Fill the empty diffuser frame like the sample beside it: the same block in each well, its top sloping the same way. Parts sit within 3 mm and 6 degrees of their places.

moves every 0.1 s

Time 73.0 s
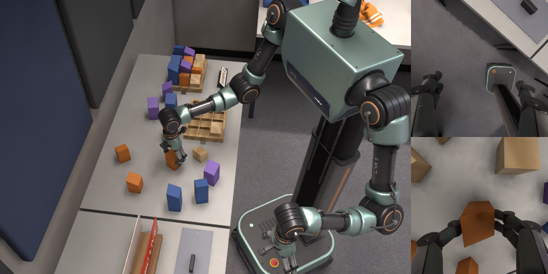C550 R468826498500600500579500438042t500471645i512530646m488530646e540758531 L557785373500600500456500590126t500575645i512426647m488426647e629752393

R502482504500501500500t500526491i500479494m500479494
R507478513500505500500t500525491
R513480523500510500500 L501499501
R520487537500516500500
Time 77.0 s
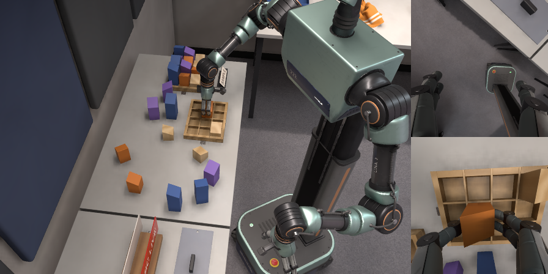C550 R503824567500600500487500401043t500470645i512530646m488530646e560726607 L557785373500600500456500590126t500575645i512426647m488426647e629752393

Rt500498500i500503500m500503500
Rt500498500i500504500m500504500
Rt500492500i500508500m500508500
Rt500489500i500509500m500509500
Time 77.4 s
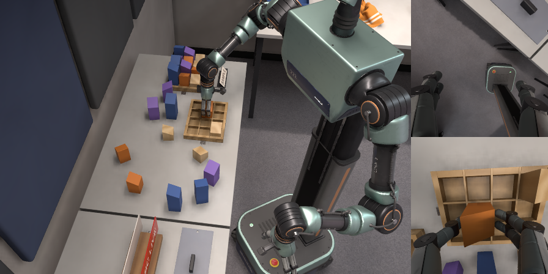C550 R503824567500600500487500401056t500464645i512536647m488536647e560726607 L557785373500600500456500590126t500575645i512426647m488426647e629752393

hold
hold
hold
hold
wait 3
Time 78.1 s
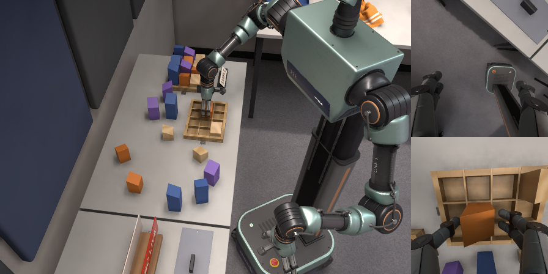C550 R503824567500600500487500401067t500457645i512541646m488541646e560726607 L557785373500600500456500590126t500575645i512426647m488426647e629752393

R501494500
R501486500
R501477499
R500469496500499501500
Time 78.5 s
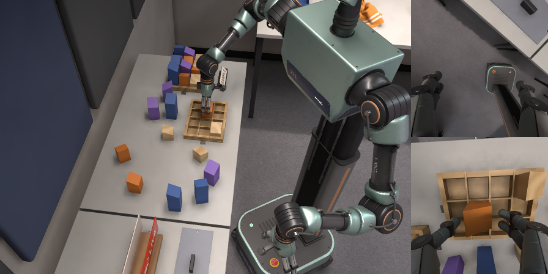C550 R503817567500600500487500401067t500457645i512541646m488541646e556719610 L557785373500600500456500590126t500575645i512426647m488426647e629752393

R499471485500494500500
R498482470500487500500
R496491458500481500500
R496497454500479501500
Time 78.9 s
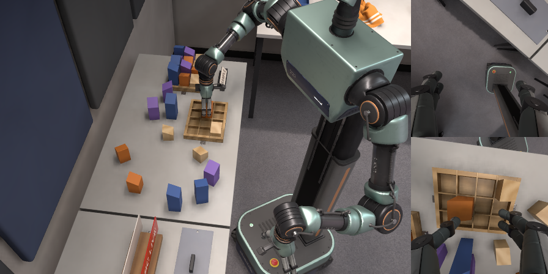C550 R502811557500600500503500400067t500457645i512541646m488541646e555722608 L556785373500600500457500590126t500575645i512426647m488426647e629752393

R495500453500479500500
R495504453500478500500
R494508449500476500500
R494510447500475501500
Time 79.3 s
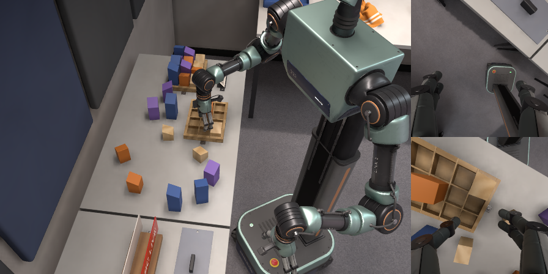C550 R499813534500600500539500408067t500457645i512541646m488541646e564751583 L557785373500600500456500590126t500575645i512426647m488426647e629752393

R494510446500475501500
R495509447500475500500
R495509450500477500500
R496507462500483501500
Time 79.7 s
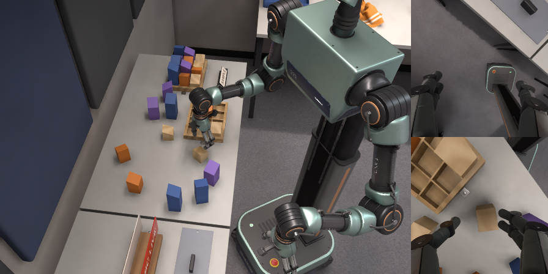C550 R497817512500600499567499426067t500457645i512541646m488541646e567762552 L557785373500600500456500590126t500575645i512426647m488426647e629752393

R498504476500489501500
R499502489
R500500497500498500500
hold
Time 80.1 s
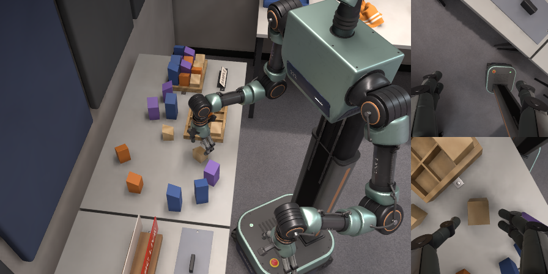C550 R496818508500600500572500431067t500457645i512541646m488541646e568763543 L557785373500600500456500590126t500575645i512426647m488426647e629752393

hold
hold
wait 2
R500500502
hold
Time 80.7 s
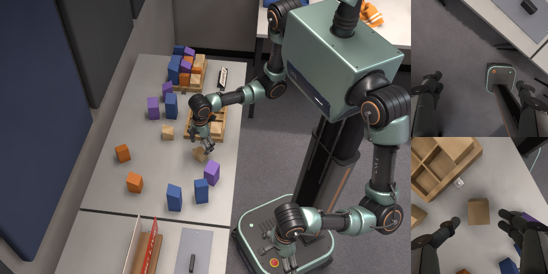C550 R496818508500600500572500431067t500457645i512541646m488541646e568763543 L557785373500600500456500590126t500575645i512426647m488426647e629752393

hold
hold
R501506501t500505500i500495500m500495500
R501514502
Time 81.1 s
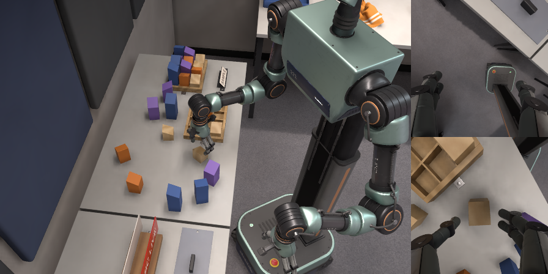C550 R496819508500600500572500431066t500458645i512541646m488541646e567763543 L557785373500600500456500590126t500575645i512426647m488426647e629752393

R501521502t500505500i500495500m500495500
R501524502t500505500i500495500m500495500
R501521501t500505500i500495500m500495500
R500515500t500505500i500495500m500495500
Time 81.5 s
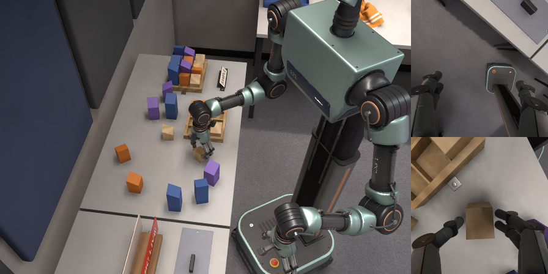C550 R496828508500600500572500431053t500464645i512534646m488534646e568763543 L557785373500600500456500590126t500575645i512426647m488426647e629752393

R500507500t500505500i500495500m500495500
Rt500505500i500495500m500495500
Rt500505500i500495500m500495500
Ri500497500m500497500
Rt500514497i500490498m500490498
R501499501t500523492i500483495m500483495
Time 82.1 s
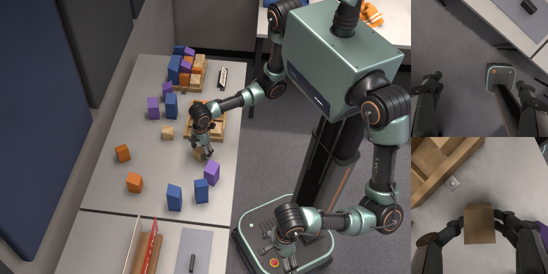C550 R496830508500600500572500431044t500469646i512530647m488530647e567763543 L557785373500600500456500590126t500575645i512426647m488426647e629752393

R501494501t500526491i500480494m500480494
R501486501t500526491i500478494m500478494
R500474501t500526491
R500465501
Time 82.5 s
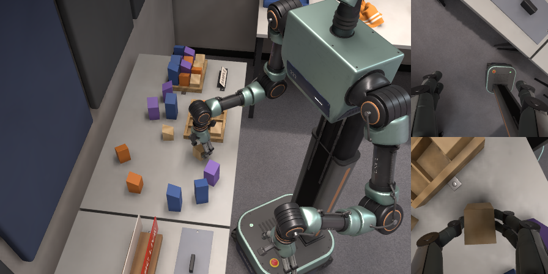C550 R496825508500600500572500431042t500470645i512529647m488529647e568763543 L557785373500600500456500590126t500575645i512426647m488426647e629752393

R500460501
R501464501
R501473500
R501483500
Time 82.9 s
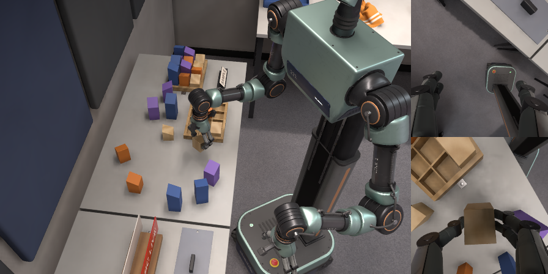C550 R496812508499600500572500431042t500470645i512529647m488529647e567763544 L557785373500600500456500590126t500575645i512426647m488426647e629752393

R500491500
hold
hold
hold
B500497495
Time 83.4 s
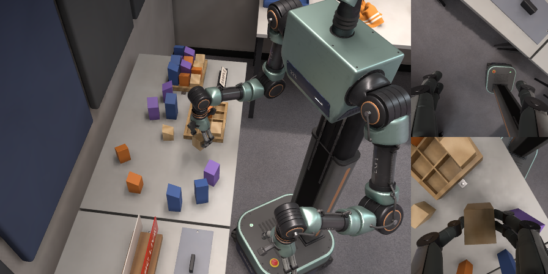C550 R496809508500600500572500431042t500470645i512529647m488529647e566763544 L557785373500600500456500590126t500575645i512426647m488426647e629752393

B499488481
B498476462
B497468449
B497466446
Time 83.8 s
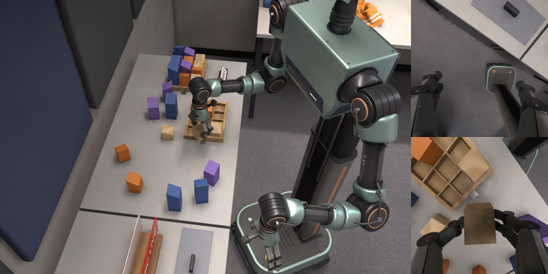C550 R496808521500600501567501426042t500470645i512529647m488529647e568763556 L547785381500600501463499593126t500575645i512426647m488426647e617752399

B498470453
B499481470
R504497494
hold
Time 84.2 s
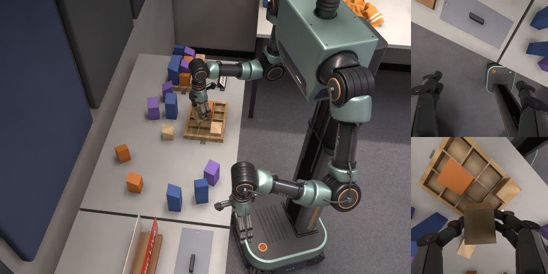C550 R495810548500600499558499419042t500470645i512529647m488529647e571763567 L529784404501600499474501597126t500575645i512426647m488426647e605752407

hold
hold
hold
R499501507
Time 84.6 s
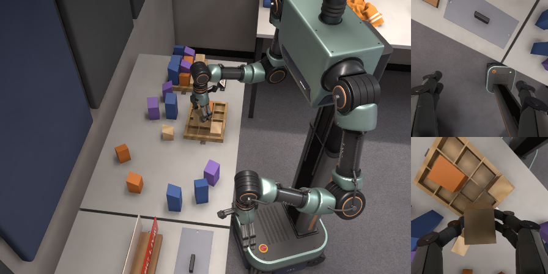C550 R496809543500600500558500419042t500470645i512529647m488529647e571763566 L531785399500600501474499596126t500575645i512426647m488426647e605752406

hold
hold
hold
hold
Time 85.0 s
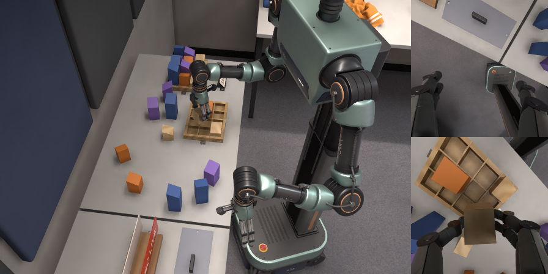C550 R496809545500600500558500419042t500470645i512529647m488529647e571763567 L530785401500600500474500597126t500575645i512426647m488426647e605752407

R506494504500505500500
R512489513500512500500
R525488524500525500500
R535489533500536500500
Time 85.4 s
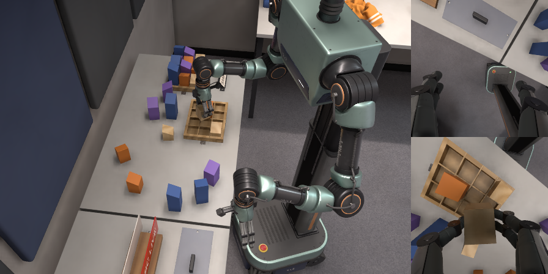C550 R500806549500600500543500410042t500470645i512529647m488529647e575763573 L530785400500600500474500597126t500575645i512426647m488426647e605752407

R540493536500540500500
R538496534500537500500
R529499525500528500500
R518499516499517499500
